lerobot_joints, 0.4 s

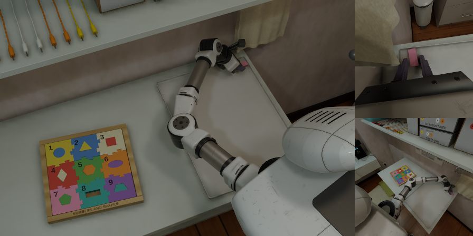R joints -12 78 84 71 75 62 48, 790 -390 22, -10 -64 -77, -99 16 -1, 30. Torso joints 541. Base. Camera -19 538 1426, 44 -34 -83, -60 -80 1
{"j1.pos": -12.0, "j2.pos": 78.2, "j3.pos": 84.3, "j4.pos": 70.9, "j5.pos": 74.6, "j6.pos": 62.1, "j7.pos": 48.3, "grip.pos": 27, "t1.pos": 541.4, "forward.pos": 0.0, "left.pos": 0.0, "turn_left.pos": 0.0}

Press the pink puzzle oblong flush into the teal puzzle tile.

{"j1.pos": -12.1, "j2.pos": 78.2, "j3.pos": 84.3, "j4.pos": 70.9, "j5.pos": 74.6, "j6.pos": 62.1, "j7.pos": 48.2, "grip.pos": 24, "t1.pos": 541.4, "forward.pos": 0.0, "left.pos": 0.0, "turn_left.pos": 0.0}
